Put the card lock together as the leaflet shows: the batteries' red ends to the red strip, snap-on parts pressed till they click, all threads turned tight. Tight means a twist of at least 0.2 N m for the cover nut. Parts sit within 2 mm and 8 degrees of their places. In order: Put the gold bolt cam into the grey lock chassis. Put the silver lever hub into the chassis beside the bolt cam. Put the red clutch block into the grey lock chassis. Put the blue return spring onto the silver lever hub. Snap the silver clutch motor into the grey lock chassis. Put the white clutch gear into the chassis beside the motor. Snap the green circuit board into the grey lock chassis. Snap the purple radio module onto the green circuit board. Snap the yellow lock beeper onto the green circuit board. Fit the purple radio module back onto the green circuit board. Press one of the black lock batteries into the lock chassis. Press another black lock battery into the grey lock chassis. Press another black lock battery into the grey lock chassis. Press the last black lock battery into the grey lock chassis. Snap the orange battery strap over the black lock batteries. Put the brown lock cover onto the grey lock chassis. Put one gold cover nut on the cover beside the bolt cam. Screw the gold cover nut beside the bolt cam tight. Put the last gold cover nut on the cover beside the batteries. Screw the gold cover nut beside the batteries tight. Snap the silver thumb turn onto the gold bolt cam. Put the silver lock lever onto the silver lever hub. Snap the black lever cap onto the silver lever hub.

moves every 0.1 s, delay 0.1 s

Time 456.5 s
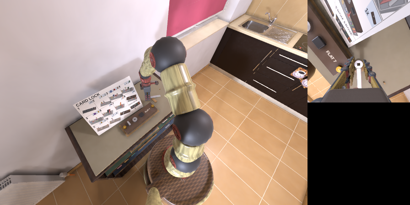C558 R487702394501600499483501599026e514554330

R486492468500519500500
R485492469499519500500
R486493469499519500500
R486493469499519500500
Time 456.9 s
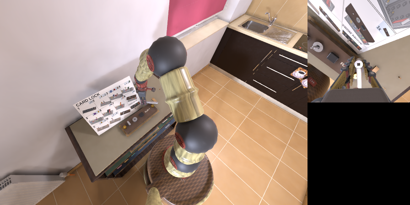C558 R481700382500600500510500600026e512550322

R486493469499519500500
R486493469500519501500
R486493469500519501500
R486493469499519500500
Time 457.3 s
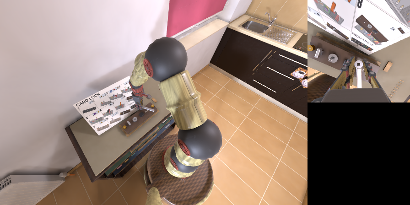C558 R475698369500600500536500593026e511546314

R486492469499519500500
R487493469499519500500
R486493470500519501500
R487495471499518501500
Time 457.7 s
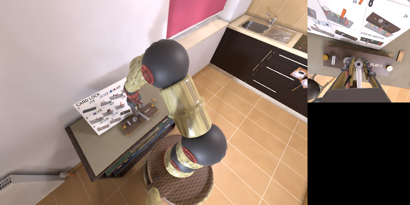C558 R469695357500600500560500580026e510543306

R491499479499513501500
R496503487499507500500
R499504495
hold
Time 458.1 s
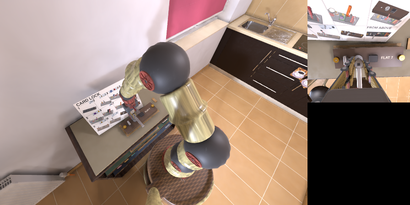C558 R465695348500600499574501567026e509542303

R501499499
hold
hold
hold
